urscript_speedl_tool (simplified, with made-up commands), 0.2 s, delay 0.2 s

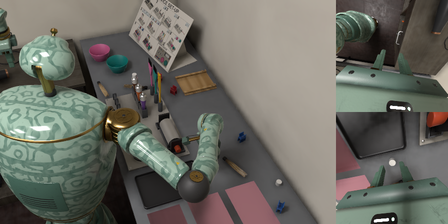R 152 1114 856, 0 100 0, -33 0 94, 40. L -647 897 1205, 0 100 0, -31 0 95, 36. Base. Camera 1160, 0 70 71, 100 0 0

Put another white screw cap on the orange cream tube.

right: speedl(in_tool([-0.002, 0.002, 0.070, -0.03, 0.01, 0.00]), a=5)
right: rq_move(162)
left: speedl(in_tool([0.000, 0.000, 0.000, 0.00, 0.00, 0.00]), a=5)
left: rq_move(173)
set_base([0.000, 0.000, 0.00])
